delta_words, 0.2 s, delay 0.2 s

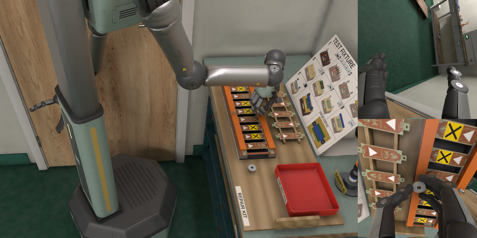R 361 991 1043, 0 100 -1, -94 0 -34, 25, tips 0 -18 144, 23 9 144, 0 25 148, -23 9 144. L -564 1190 1151, -64 47 -61, -63 -77 7, 126, tips 0 76 145, 23 -74 147, 0 -74 147, -23 -74 147. Base. Camera 1845, 2 71 70, 100 -3 0

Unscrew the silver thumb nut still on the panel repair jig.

R left 3 down 2 near 2 cw 15 open 8t500495499i500507500m500506500r500507500 L right 0 B500500500
